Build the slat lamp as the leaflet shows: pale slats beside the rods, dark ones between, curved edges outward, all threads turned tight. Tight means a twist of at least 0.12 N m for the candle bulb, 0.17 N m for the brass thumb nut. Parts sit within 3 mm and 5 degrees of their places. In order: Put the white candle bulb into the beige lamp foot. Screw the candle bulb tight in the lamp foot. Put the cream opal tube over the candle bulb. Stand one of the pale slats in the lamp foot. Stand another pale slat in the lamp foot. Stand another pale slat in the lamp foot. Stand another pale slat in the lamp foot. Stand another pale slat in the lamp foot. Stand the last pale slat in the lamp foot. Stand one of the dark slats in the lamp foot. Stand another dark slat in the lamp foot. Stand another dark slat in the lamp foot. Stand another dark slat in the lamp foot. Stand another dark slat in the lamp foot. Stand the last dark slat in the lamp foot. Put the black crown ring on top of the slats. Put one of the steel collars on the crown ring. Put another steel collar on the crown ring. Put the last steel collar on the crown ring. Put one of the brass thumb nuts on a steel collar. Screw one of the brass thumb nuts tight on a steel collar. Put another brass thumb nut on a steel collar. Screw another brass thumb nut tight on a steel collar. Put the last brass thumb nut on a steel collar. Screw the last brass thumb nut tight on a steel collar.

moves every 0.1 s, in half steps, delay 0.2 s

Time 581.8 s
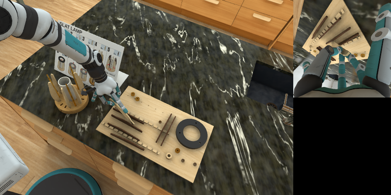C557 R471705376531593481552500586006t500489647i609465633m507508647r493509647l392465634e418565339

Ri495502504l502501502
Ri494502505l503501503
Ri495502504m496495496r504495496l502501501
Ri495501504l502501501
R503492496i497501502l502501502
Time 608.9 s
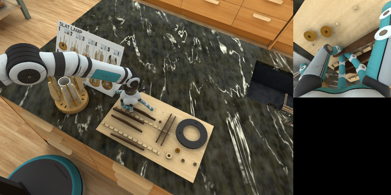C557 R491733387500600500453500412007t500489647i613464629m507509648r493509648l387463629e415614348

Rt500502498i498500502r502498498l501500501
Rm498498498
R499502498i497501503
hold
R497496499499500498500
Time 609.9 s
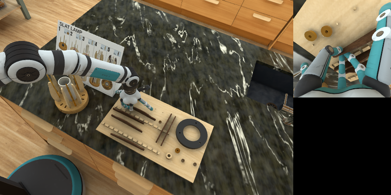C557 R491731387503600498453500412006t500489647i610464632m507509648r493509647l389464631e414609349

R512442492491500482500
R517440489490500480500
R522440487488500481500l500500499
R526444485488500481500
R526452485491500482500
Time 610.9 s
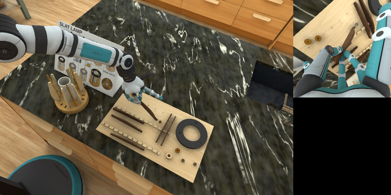C557 R502706381531594483453500412006t500489647i610465632m507509648r493509647l394466635e408591349

hold
hold
R500498500t500503498m497497498r503497498
Rt500506497i496501503m496495497r504495497l498499498
Ri494502505m496495496l501500500
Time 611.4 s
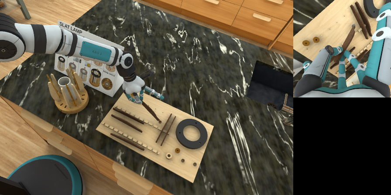C557 R503705381532593483453500412006t500489647i610465632m507509648r493509647l394466635e408591349

Rt500506497i494502505l502500501
Ri494502505r504495497l502501501
Ri494502504
R498492496l498500499
R498462496502500504500
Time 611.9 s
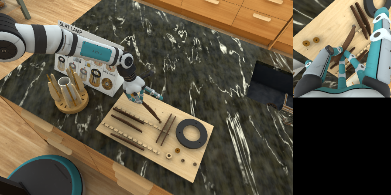C557 R503706381532593483453500412005t500490647i604466637m507508647r493508647l399467639e408591349

R497432499505500511500i496501502l497499498
R492420502511500521500i495501503
R484426504516498532500
R472444512521492537500
R460462518522486536500
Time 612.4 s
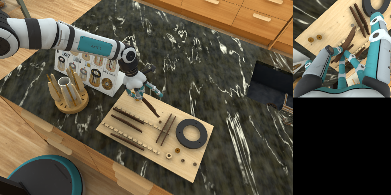C557 R502692381522597488453500412005t500490647i596469642m507508647r494508647l398467639e408585345

R451480522520478535500
R449488523517474534500
R447498524513468536500
R445500528511462535500
R436502532508454530500
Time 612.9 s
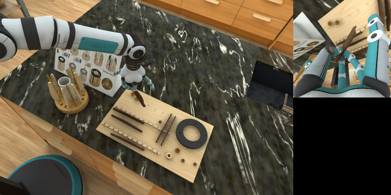C557 R490685387491599506469503405005t500490647i594469643m507508647r494508647l398467639e410587343

R423502539505444520500
R407500547501430506500
R396498552496420496500
R393498554488414495500
R399500553482414500500
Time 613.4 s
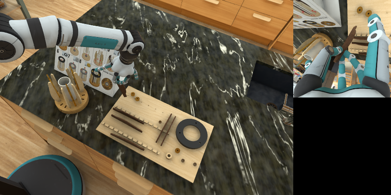C557 R473685397472596501513505401005t500490647i594469643m507508647r494508647l398467639e407588349

R403500551481414503500
R404500550483412502500
R403498548483412502500
R401498548484412504500
R399500548486414503500i499501500m496496498r505495496
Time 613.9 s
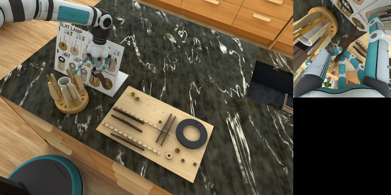C557 R446686410486594469581493442005t500490647i594469643m507508647r494508647l398467639e391580364

R396500548487414504500
R390500540488414504500
R384500527492418502500
R382498506494426501500
R386498483495434503500
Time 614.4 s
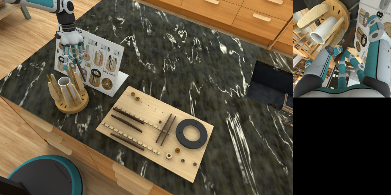C557 R416686424519588457595493529005t500490647i593470643m507508647r494508647l398467639e365571375

R402500462496450502500
R427502447498468501500
R472506445498484501500
R512508449
R531508460
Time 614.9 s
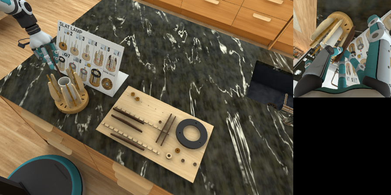C557 R391687418537587468571496570005t500490647i593470643m507508647r494508647l398467639e351558368

R527504469
R515502481
hold
hold
hold
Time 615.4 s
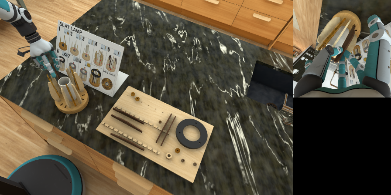C557 R396689410537587468571496571005t500490647i593470643m507508647r494508647l398467639e354557366

hold
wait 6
R502498495
hold
R502498495
Rm495495496
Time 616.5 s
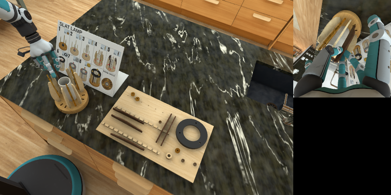C557 R397689410537587467571496571005t500490647i593470643m507508647r494508647l398467639e354557366

hold
hold
hold
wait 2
R497498495
R496498493
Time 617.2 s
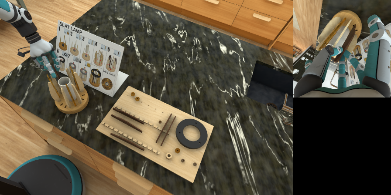C557 R397689410537587468571496571004t500490647i593470643m506508647r494508647l398467639e354557366

R498500492
R500502496
R501504497
hold
R500504496
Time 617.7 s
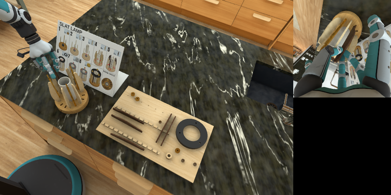C557 R396689409537587467571496570004t500490647i593470643m506508647r494508647l398467639e354557366

R500506496
R501508497
R501506497
R501504497
hold
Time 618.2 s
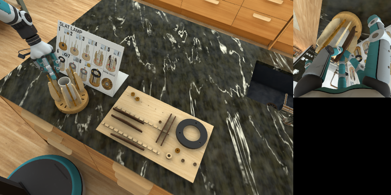C557 R396691409537587467571496571004t500490647i593470643m506508647r494508647l398467639e354558367

hold
hold
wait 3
R501508497
R502518499499502503500
R503522501497502504500
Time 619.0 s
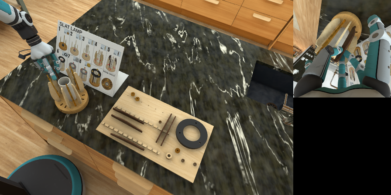C557 R396692409537587468571496571004t500490647i593470643m506508647r494508647l398467639e354559368

R503518501
R502508499498500501500
Rt500504498m497497498r503496497
Rt500501499m499499499r501499499
Rt500499500m500501500r500501500
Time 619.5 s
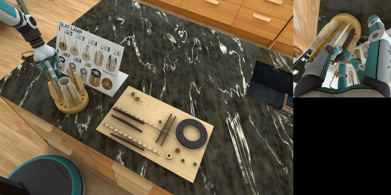C557 R397696409535587465572499570005t500490647i593470643m507508647r493508647l398467639e356562371

hold
Rt500499500m501501500r500501500
Rr499501500
Rt500497500m502502500r498502500
Rr498502500
Ri507498496m501502500l496499497
Ri511496493m500502499l494498495
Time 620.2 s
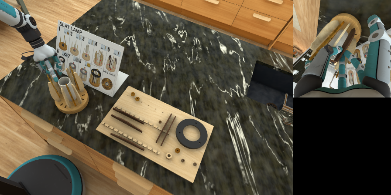C557 R397696409535587465571499570010t500487647i593470643m508510647r492510647l398467639e356562371

Ri512496492m500501499r500501499l492497493
Ri511496492l493497494
Ri508497494l493498494
Ri506498495l494498494
Ri505499496l497499497
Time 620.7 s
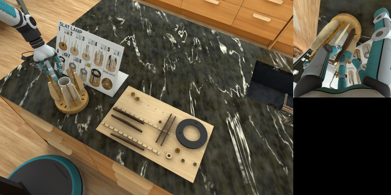C557 R397696409535587465571499570014t500485647i606465634m509512646r491511646l392465634e356562371

R499494498l498499498
R490468507502504499500i502499498l496499497
R487438513503510501500l497499497
R513422491504524504500
R549424460507540505500
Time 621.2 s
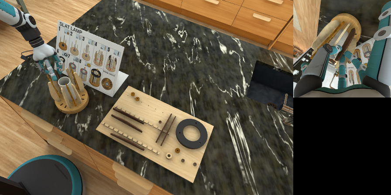C557 R395692411535587465573498568014t500485647i612464629m509512646r491512646l388464630e354559368

R577438435510552506500
R586450426510560506500
R588456425512566505500
R588458425513570503500
R587458423514576502500
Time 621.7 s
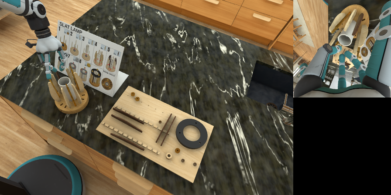C557 R411675398514592462595499531014t500485647i612463629m509512646r491512646l387463629e364551353

R586460421515580499500
R588472420516582496500
R588490420516582492500
R581524426515584490500
R571556433514584488500
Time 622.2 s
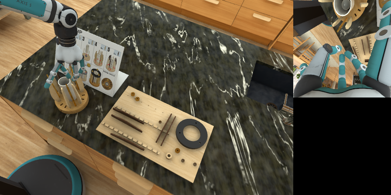C557 R433667378490596476591499459014t500485647i612463629m509512646r491512646l387463629e376549339

R561582443511582486500
R551594450508582485500
R546598454507580483500
R546598454504576482500
R545598455503570483500
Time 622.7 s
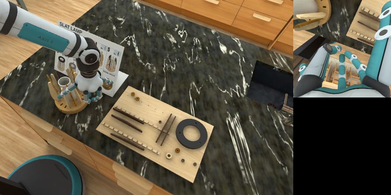C557 R451685363490599495535499406014t500485647i612463629m509512646r491512646l387463629e390556333

R545598455501566484500
R546596457499558485500
R545592460497550486500
R537580466496540488500
R529562472498528492500
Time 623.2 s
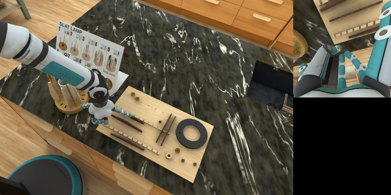C557 R465712350501600499473499404014t500485647i612463629m509512646r491512646l387463629e405571331

R515534486
R503510496498502496500
hold
hold
R497498499500500500500
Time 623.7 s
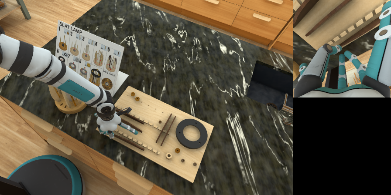C557 R470723346506600496457499410014t500485647i612463629m509512646r491512646l387463629e410578331

hold
hold
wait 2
R498498501
R496498502
hold
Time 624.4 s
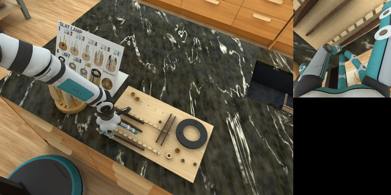C557 R470723346506600496457499410014t500485647i612463629m509512646r491512646l387463629e409578331

hold
hold
R508510494
R515524490502498499500
R515534490
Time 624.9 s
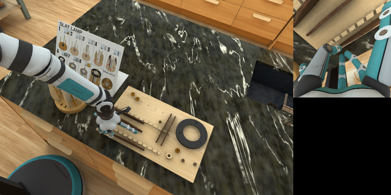C557 R471724346506600496457499410014t500485647i612463629m509512646r491512646l387463629e410578331

R510534493
R503528496
R499520498
R496512497
R497504499
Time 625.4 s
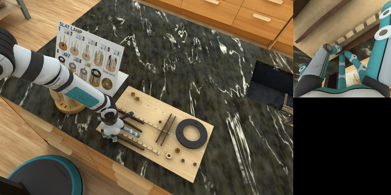C557 R473732344506600497457500410014t500485647i612463629m509512646r491512646l387463629e413585330

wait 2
Rt500503499m499499500r501499500
Rt500506499m497496500r503497500
hold
Rt500505500m497496500r503496500
Rt500499500m499500500r503496500
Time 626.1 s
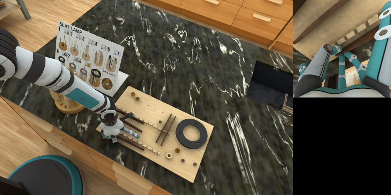C557 R473733344506600497457500410009t500489646i612463629m508510647r492511647l387463629e414586330

R497500499t500501499i500500501m498498499r501499499l501500501
Ri499501502l502501502
R499502498i498501502l503501503
R499502498i497501503
R497496499i499500501m499499499
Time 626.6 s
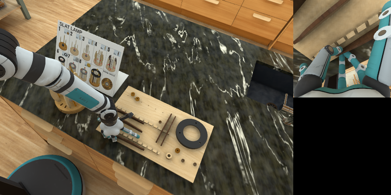C557 R473733344506600497457500410007t500489647i613463629m507509647r493509647l388464630e414586331

R497488499499500498500l500500499
R499478498500500496500l500500499
R502468499500500496500l500500499
R507456496497500495500l500500501
R510446493496500493500
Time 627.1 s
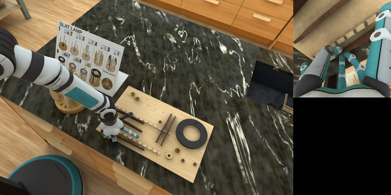C557 R473731344507600497457500410007t500489647i611464631m507509647r493509647l390464632e413584330

R515438490496500493500
R521434489496500493500
R527438487496500491500
R532442484496500491500
R533448481496500493500
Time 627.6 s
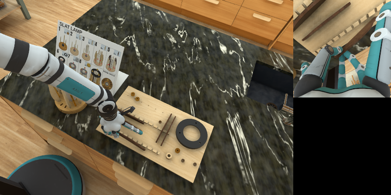C557 R478715342514599494458501409007t500489647i611464631m507509647r493509647l390464632e407573328

R531456482496500493500
R527468487
R518480491498500496500
R509490496
hold
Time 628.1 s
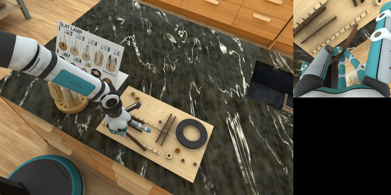C557 R487704338520598491458500409007t500489647i611464631m507509647r493509647l390464632e405570326

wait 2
Rt500504498i499501501m497496498r502497498
Rt500506497i496501503m496495497r503496497l503501503
Ri495502505l505502504
Ri494502505l506502505
Ri494502505l505502504
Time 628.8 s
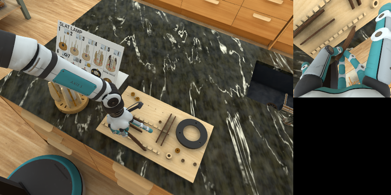C557 R487704338521597491458500409005t500490646i608465634m506508647r493509646l393465634e405570326

Ri494502504l505502504
R497492499
R497460499502500504500
R497428499503498510500i496501503
R492416506509490522500i495502503r503497498
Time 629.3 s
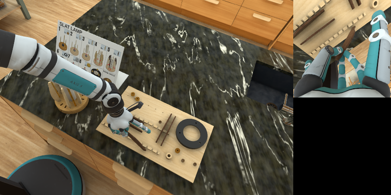C557 R487701338520598491458500409005t500490646i600467639m506509647r493509646l399468639e404568326

R483424520513482534500
R476444537515476539500i499501501
R469468549515474539500i498500501
R463486555513472538500
R459494556507468537500i499500500
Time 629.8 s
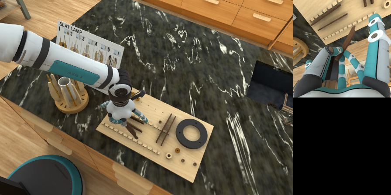C557 R482684345492600503473500404005t500490646i596469642m506509647r493509646l400468640e403566324

R454500564505464538500i499500500
R447502573503458537500
R439502584498448523500
R429500594496440511500
R422498599496434504500
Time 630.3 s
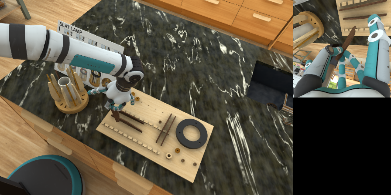C557 R469684364462593496511500401005t500490646i594469643m506509647r493509646l400468640e408577335

R422498599496430500500
R425500600496428500500
R425500600496428500500
R424500599496430500500
R424498599496430500500
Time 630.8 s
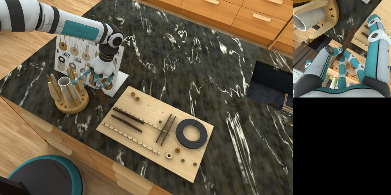C557 R449684391472591470569497428005t500490646i593469643m506509647r493509646l400468640e396577355

R424500599496430500500
R422500595497432499500
R416500587498434501500
R408498575496438502500
R397498554496444500500
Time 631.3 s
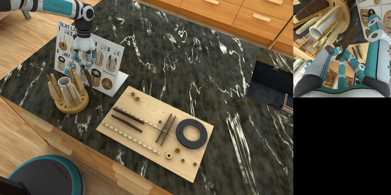C557 R429684417498590456599495485005t500490646i593469643m506509647r493509646l400468640e380577371

R391500532496450502500
R395500506496458502500
R411502484495468503500
R453504461496478502500
R492508448496488502500
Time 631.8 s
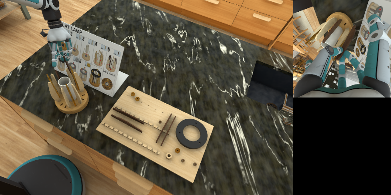C557 R402685424517588455596496528005t500490646i593469643m506509647r493509646l400468640e362570375

R512508449
R512506461499498503500
R506502477
hold
hold
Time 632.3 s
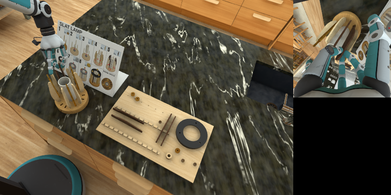C557 R402687414518587454594498535005t500490646i593469643m506509647r493509646l400468640e362565371

hold
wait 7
R502498495
hold
hold
hold
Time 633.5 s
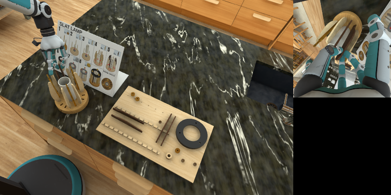C557 R403687414518587454594498534005t500490646i593469643m506509647r493509646l400468640e362565371

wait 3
R501498497
hold
hold
R499500498
R499502498
R501502497
R501504497
R501506497
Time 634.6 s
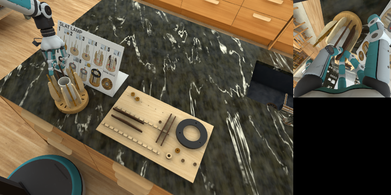C557 R403688414518587454594498534005t500490646i593469643m506509647r493509646l400468640e362565372

R500506496
R500506496
hold
R501500497
hold
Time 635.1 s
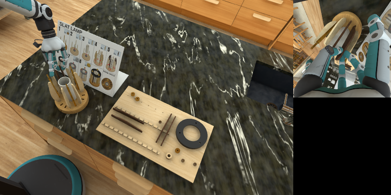C557 R403690414518587454594498534005t500490646i593469643m506509647r493509646l400468640e362566372

hold
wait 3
R500502496500502500500
R502506495
hold
Rt500503498m497497497r503498498
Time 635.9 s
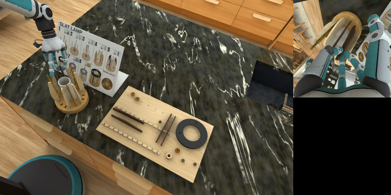C557 R403690414518587454594498534005t500490646i593469643m506509647r493509646l400468640e363567373

Rt500501499m499499499r501499499
Rt500499500m500501500r500501500
Rm500501500r499501500
Rt500499500m501501500
Rt500499500m501501500r499501500
Rt500498500m501502500r499501500
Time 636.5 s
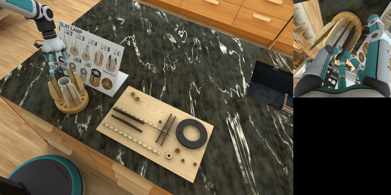C557 R403691413518587454594498534008t500489647i593469643m507510647r492510646l400468640e363567373

Rt500498500i501500499m501502500l499500499
Rt500498500i510497494l494498495
Ri514496491l492497494
Ri515495490l490496492
Ri510497492l493497494
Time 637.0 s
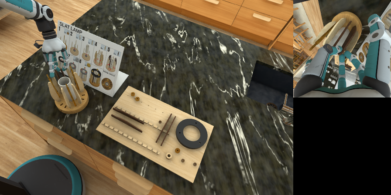C557 R403691413518587454594498534012t500486646i598468640m508512647r491511646l397467638e363567373

Ri506498495l495498495
Ri504499497
Rr500501500
Ri501500499
R499496498503500501500l498499498
